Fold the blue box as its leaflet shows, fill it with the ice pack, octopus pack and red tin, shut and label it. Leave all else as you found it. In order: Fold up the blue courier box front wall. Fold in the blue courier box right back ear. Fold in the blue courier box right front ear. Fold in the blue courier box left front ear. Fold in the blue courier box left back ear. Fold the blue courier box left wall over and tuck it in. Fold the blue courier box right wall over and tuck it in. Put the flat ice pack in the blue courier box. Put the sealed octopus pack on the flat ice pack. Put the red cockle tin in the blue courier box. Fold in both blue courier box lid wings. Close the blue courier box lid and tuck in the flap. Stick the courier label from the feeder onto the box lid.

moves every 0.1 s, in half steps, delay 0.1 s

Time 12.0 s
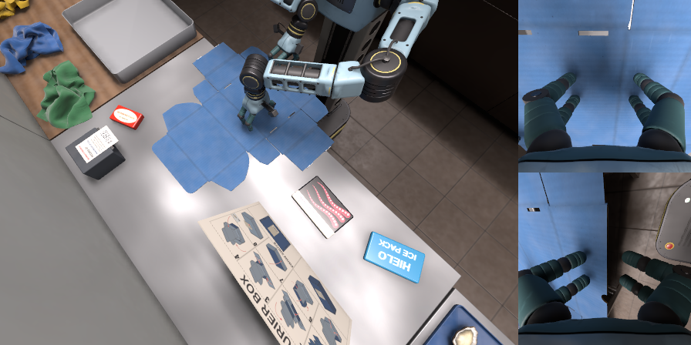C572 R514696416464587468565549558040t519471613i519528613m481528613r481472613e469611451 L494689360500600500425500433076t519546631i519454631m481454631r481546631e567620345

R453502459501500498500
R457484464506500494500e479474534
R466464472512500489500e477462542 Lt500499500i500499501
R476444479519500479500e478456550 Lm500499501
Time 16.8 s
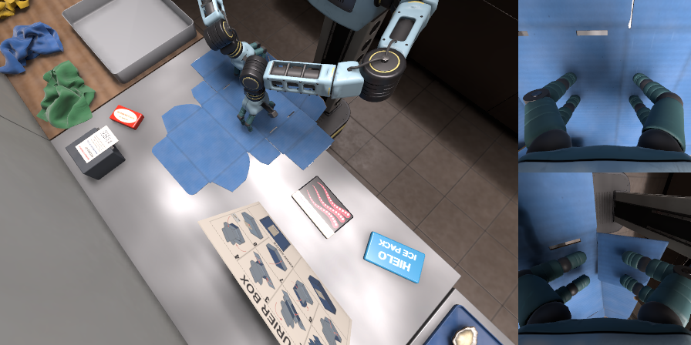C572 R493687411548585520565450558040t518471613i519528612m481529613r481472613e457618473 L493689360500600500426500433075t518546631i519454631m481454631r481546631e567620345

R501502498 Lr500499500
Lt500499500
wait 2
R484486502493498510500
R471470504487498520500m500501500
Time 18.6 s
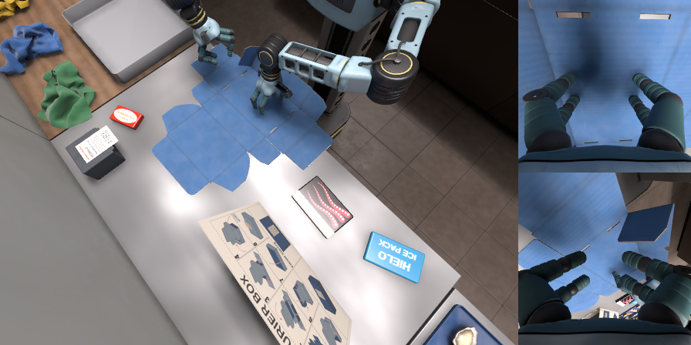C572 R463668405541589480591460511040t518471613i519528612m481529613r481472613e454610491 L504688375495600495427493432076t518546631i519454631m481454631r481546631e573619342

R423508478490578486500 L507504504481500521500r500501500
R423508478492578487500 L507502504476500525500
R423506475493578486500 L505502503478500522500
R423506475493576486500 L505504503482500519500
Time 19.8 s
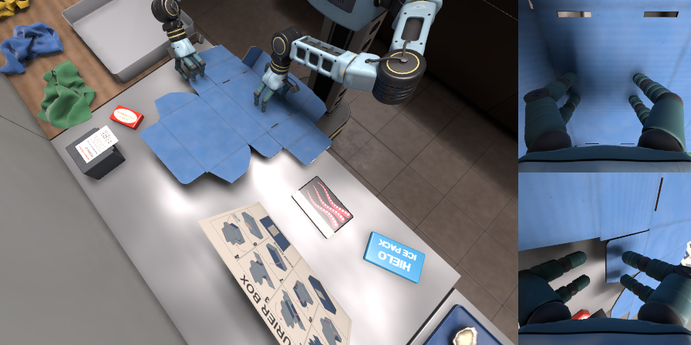C572 R438686396524580446566445448040t518471613i519528612m481529613r481472613e453619494 L505687376479596481429472435075t518546631i519454631m481454631r481546631e576618341

R548502450
R552496448502500501500 L499508497
R543482461509502501500i500501501 L498510496502500497500t501500499i500498500m500498500
R532464478520502499500 L496512495508500491500t501500500
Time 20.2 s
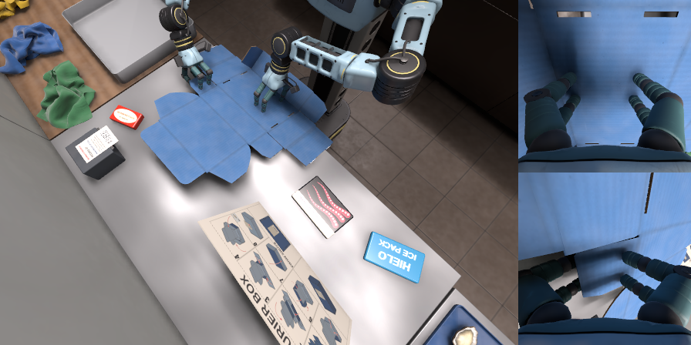C572 R445686389523581446566446447040t518471613i519528613m481529613r481472613e454617488 L505687376480596482429473435075t518546631i519454631m481454631r481546631e575618341

R524458482533504501500 L496514495516500484500
R524464475541506503500 L494516494519500479500r500501500
R528478461548504508500 L496520492522498474500t499500500
R537488448550504512500 L496522492525498473500
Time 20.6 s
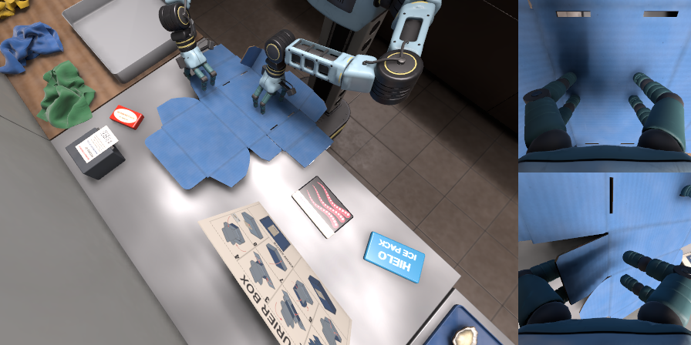C572 R449681385521590463565458436042t519471613i519529613m481529613r481471613e456611477 L504688375491599491427487433076t519546631i519454631m481454631r481546631e574619342

R551496435548504515500 L498524496519498479500
R561506427541502518500r500501499 L501526498
R566526426533502519500
R563548434525500519500 L503522499500500500500
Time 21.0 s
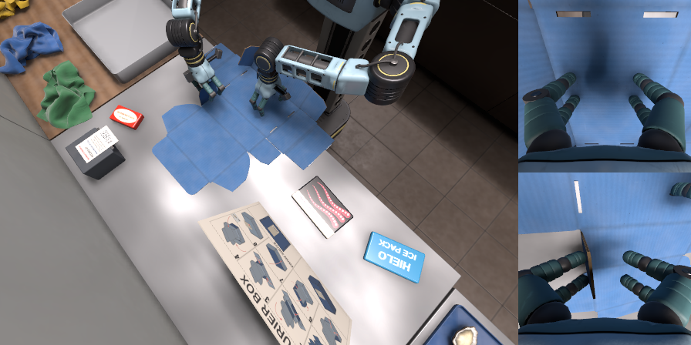C572 R457681375513598485567480428042t518471613i519529613m481529613r481471613e465609456 L504689375500600500427500432076t518546631i519454631m481454631r481546631e572620343

R553562446518500517500 L503522499m500498501
R539564459513500513500
R525548473 Lr500501501
R513524487t500501499
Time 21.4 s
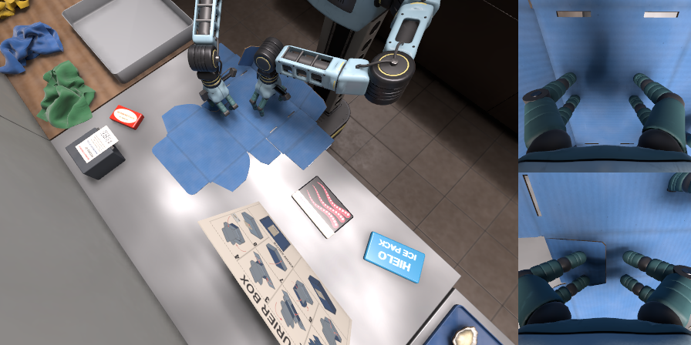C572 R464691368506600494568492427041t518471613i519529613m481529613r481472613e475615444 L504689375500600500426500432076t518546631i519454631m481454631r481546631e572620343

R499490502 Lt500499501r500501501
R488466514498500499500
R472444527
R458432542500500500500t500499501r500499501
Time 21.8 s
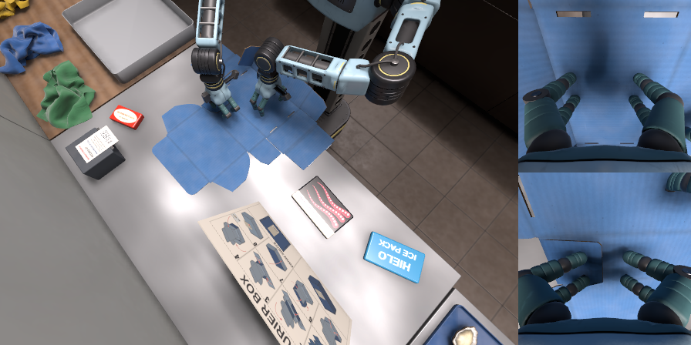C572 R463687369505600494568492427040t518472612i519529613m481529613r481472612e474613445 L504689375500600500426500432076t518546631i519454631m481454631r481546631e572620343

R449440558505500503500
R446454570507500507500
R453470570511500509500
R463482562510500507500
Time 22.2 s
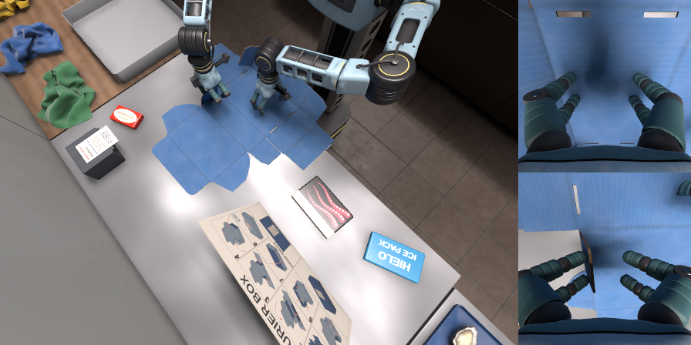C572 R455679379502600496568496427042t518471613i519529613m481529613r481471613e468605454 L504689375500600500426500432076t518546631i519454631m481454631r481546631e572620343

R477490542508500506500
Lr500501500
Li500498501
hold
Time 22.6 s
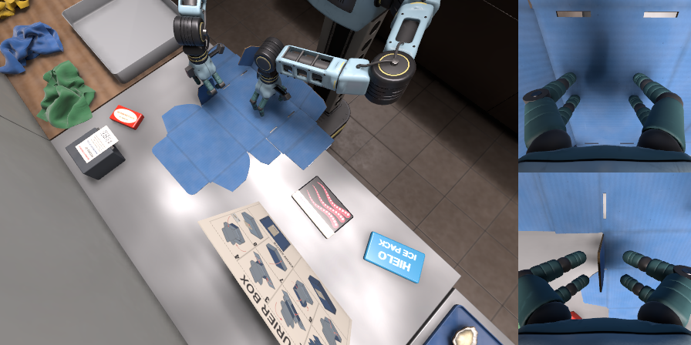C572 R452677384500600500568500427042t519471613i519529613m481529613r481471613e466603457 L504689375500600500426500432076t518546631i519454631m481454631r481546631e572620343

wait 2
Rm500496503r500504503
hold
Rm500496503r500504503 Lm500498500r500502500
Rm500495503r500505503 Lt501499500
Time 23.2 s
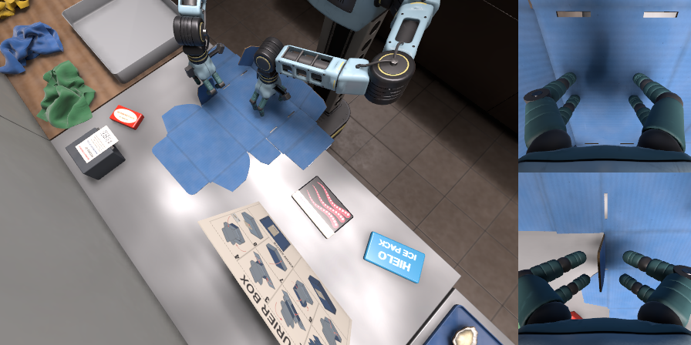C572 R451677385500600500568500427042t519471613i519529613m481526616r481474616e466603457 L504689375500600500426500432076t518546631i519454631m481454631r481546631e571620343

Rm500495503r500505503
Rm500495503r500505503
Rm500495503r500505503
Rm500495503r500505503
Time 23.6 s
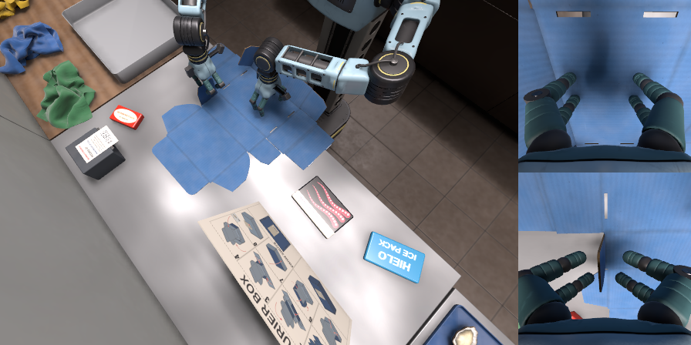C572 R451677385500600500568500427042t519471613i519529613m481521619r481479619e466603457 L504689375500600500426500432076t519546631i519454631m481454631r481546631e571620343

Rm500495502r500505502 Li500499500
Rm500494501r500507501
Rm500492500r500508500 Lt500499500
Rm500492499r500508499
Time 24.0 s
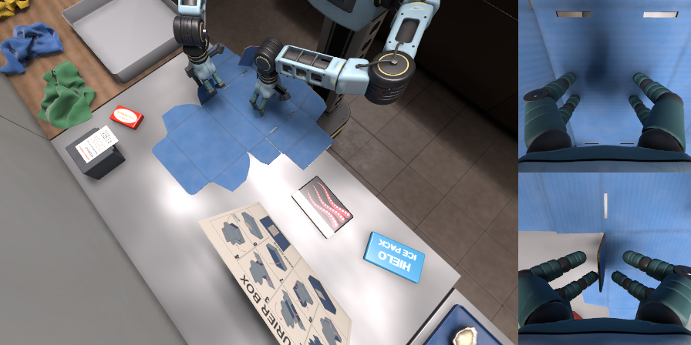C572 R452677385500600500568500427042t519471613i519529613m481516621r481485621e466603457 L504689375500600500426500432076t519546631i519454631m481454631r481546631e572620343

Rm500492498r500509498
Rm500491498r500509498
Rm500491498r500509498
Rm500491498r500509497
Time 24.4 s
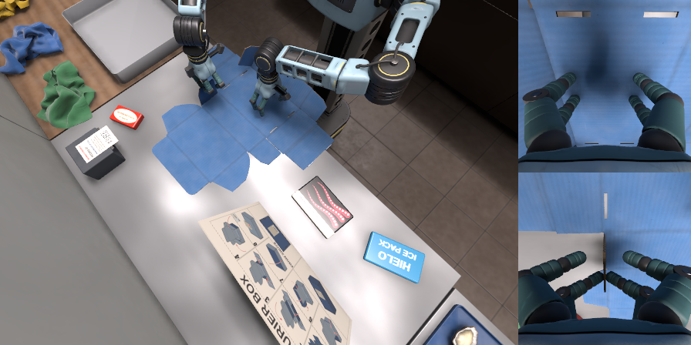C572 R452677385500600500568500427042t519471613i519529613m481508621r481493621e466603457 L504689375500600500426500432076t519546631i519454631m481454631r481546631e572620343

Rm500491496r500509495
R506498506 Lt499499500
R518488517r500509495 Lr500502500
R530478530
R543474543
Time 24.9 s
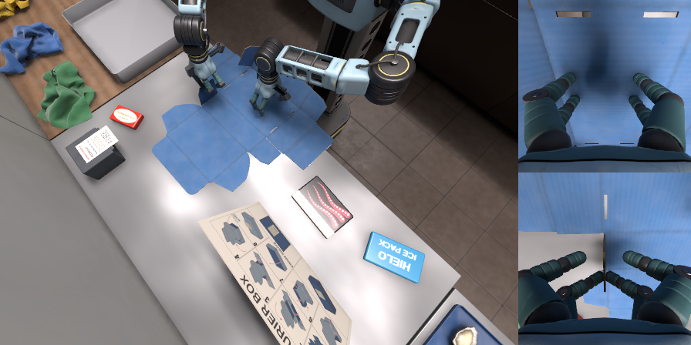C572 R453676386499600500568500427042t519471613i519529613m481507621r481493621e465601459 L504689375500600500426500432076t519546631i519454631m481454631r481546631e572620343

R552480549e489460545 Lt500500501
R556488552e492462545
R556498552e492468540 L503522499
R556510552e493476536
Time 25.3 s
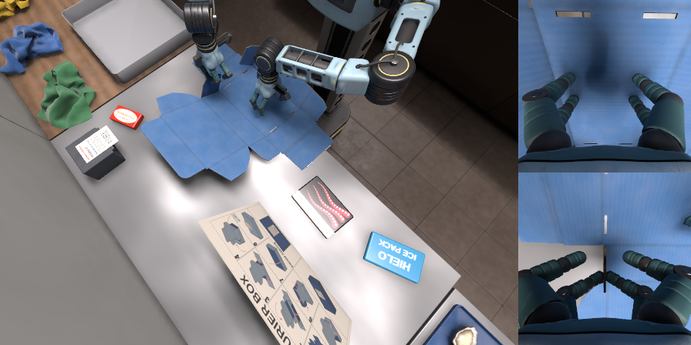C572 R460673393499600499568500426042t519471613i519529613m481507621r481493621e464594467 L504689375500600500426500433076t518545631i519453631m481453631r481546631e572620343

R554522548e493486529 Lm500500501
R548534544e494494523 Lt501501501i500501501
R542542538 Lm500501501
R534548532 Lt501501501
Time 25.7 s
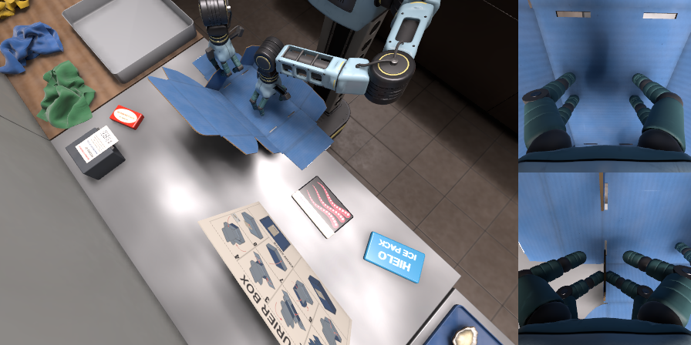C572 R468676400499600499568500426042t519471613i519529613m481507621r481493621e463592471 L504689375500600500426500433076t518546631i519453631m481453631r481547631e571620343

R527550525 Lt501501500r500499500
R516548516
R507542507 L501516498t501499500i500503500m500503500r500496500
R502532501 L501500498t501495500i500509500m500509500r500491500
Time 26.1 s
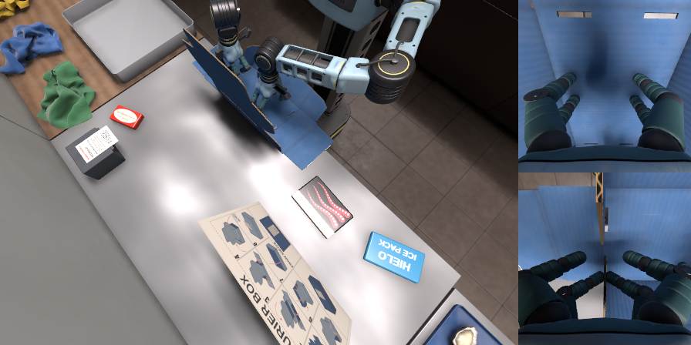C572 R473683405499600499568500427042t519471613i519529613m481507621r481493621e462593472 L504689375500600500426500433076t518546631i519454631m481454631r481547631e571620343

L501488498i500508500
Lt500495500i500505500m500506500r500494500e505486496
L501488498t500499500i500501500m500501500r500499500
Lt500504500i500494500m500493500r500506500
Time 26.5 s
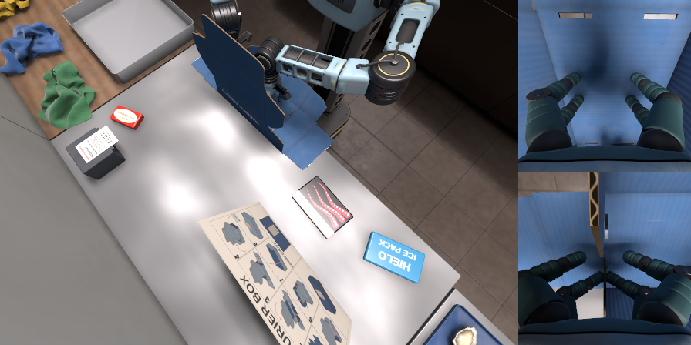C572 R473685404499600500568500426042t519471613i519529613m481507620r481493620e462594471 L504688375500600500426500432065t519542631i519460631m481461631r481540631e572619343

hold
hold
Li500497500
hold
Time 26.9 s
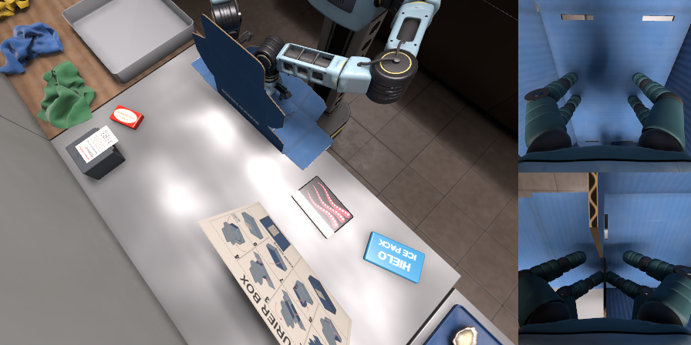C572 R473685404499600500568500427042t519471613i519529613m481507620r481493620e462594471 L504687375500600500427500432075t519546631i519454631m481454631r481546631e572619343

hold
L499502502
hold
hold
L500500500
L500500500
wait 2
L498474499t500495494i500507491m500507491r500492490
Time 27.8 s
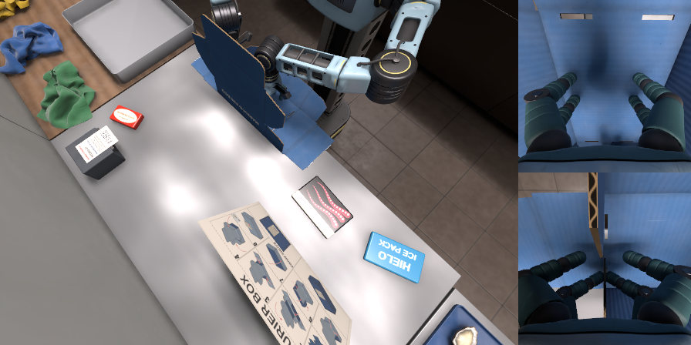C572 R473685404499600500568500427042t519471613i519529613m481507620r481493620e462594471 L504687375500600500427500432075t519546631i519454631m481454631r481546631e572619343

L496444499t500486485i500513485m500514485r500485484
L499408512498500503500t500484483i500516483m500516483r500484483
L508396534498500506500t500493497i500508499m500508499r500493499
R499510502 L531428579494500513500t500501498i500502496m500502496r500498496
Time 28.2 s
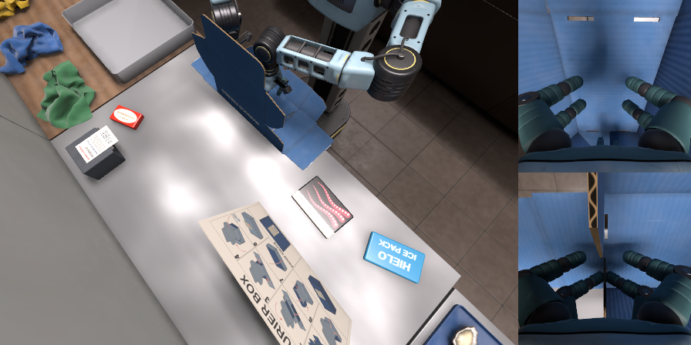C572 R473685404499600500568500427042t519471613i519529613m481507620r481493620e462594471 L504676376498600499427498432046t518531617i519469618m481469618r481531617e572614343

L554472620492502519500t501499499i500502499m500502499r500497499
L570494648489502524500t501490493i500513492m500514492r500486492
L574500653491502525500t500498498i500499499m500499499r500501499
L562526623494502520500t500494497i500509495m500509495r500491495e459498521
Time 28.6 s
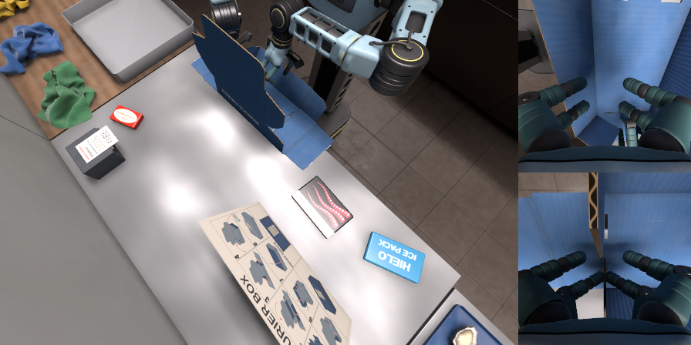C572 R473685404499600499568500427042t519471613i519529613m481507620r481493620e462594471 L512672396486599493427485433035t518526615i519475615m481475615r481524614e571610344

L542560581t500503500i500495500m500494500r500506500e466514515
L507580526t500498498i500503497m500503497r500497497
L478574486t500495496i500508495m500508495r500493495
L461542464509500494500t500501499i500498499m500498499r500503500
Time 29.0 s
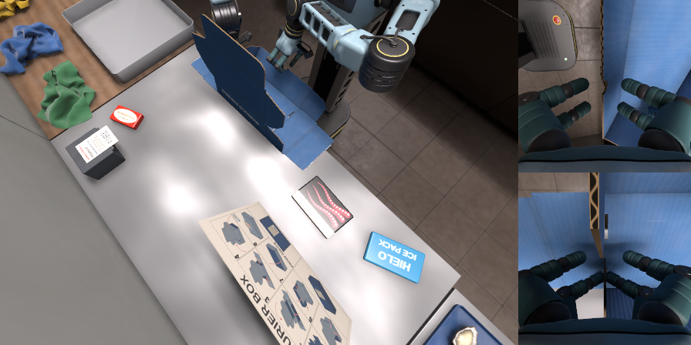C572 R473685404499600499568500427042t519471613i519529613m481507620r481493620e462594471 L516682404482598492428481434034t519526613i519476613m481476613r481524612e566613346

L457508459515500488500t500503500r500505501
L461484462520500484500i500493501m500493501
L463474466523500484500
L463476466519500486500m500498500r500502500
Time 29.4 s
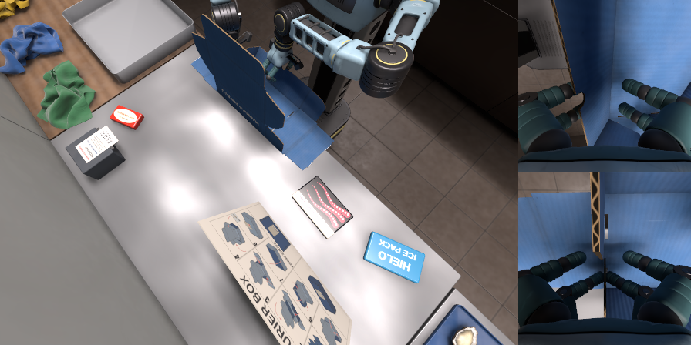C572 R473685404499600499568500427042t519471613i519529613m481507620r481493620e462594471 L509682398489599501427493433040t519528613i519472613m481472613r481528613e569615344

L465480467514500493500
L473488475
hold
hold
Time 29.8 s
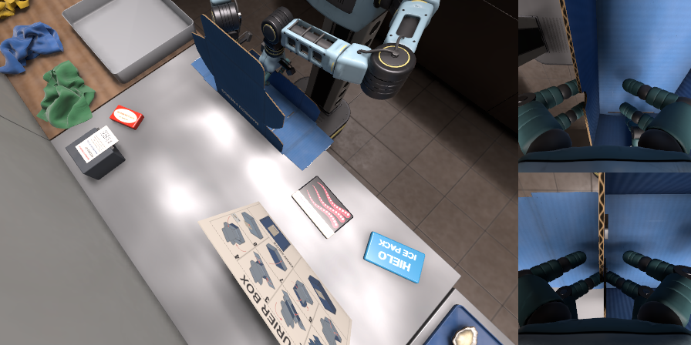C572 R473685404499600499568500427042t519471613i519529613m481507620r481493620e462594471 L505679394492599507426500432041t519528613i519471613m481471613r481529613e569616344

L498498499500500500500
hold
Lm500501499
Rt500505506i500496503
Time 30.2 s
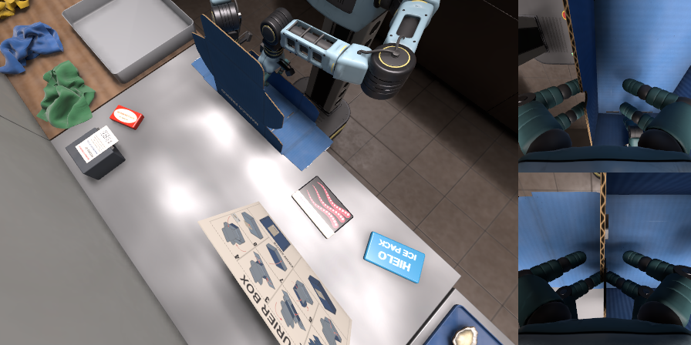C572 R473685404499600499568500427042t519471613i519529613m481507620r481493620e462594471 L505679394492599508426500432041t519528613i519471613m481471613r481529613e569616344

Rt500506506
Rt500506506i500496503
Rt500507505i500495502 Lm500501499
Rt500507505i500494501
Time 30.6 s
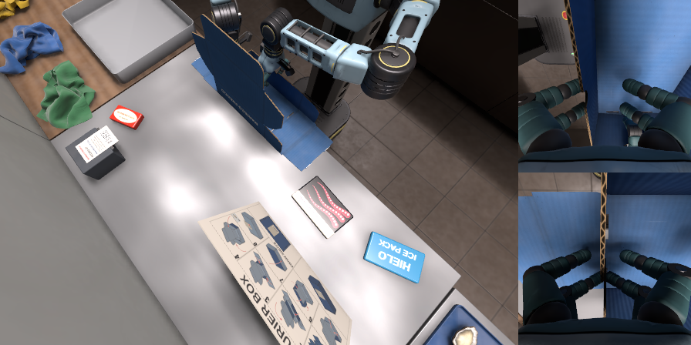C572 R473685404499600499568500427031t519478620i519525617m481507620r481493620e462594471 L505679394492599507426499432041t519528613i519471613m481471613r481529613e569616344

Rt500507505i500493501
Rt500508504i500493500
Rt500508503i500492499
Rt500511501i500492499
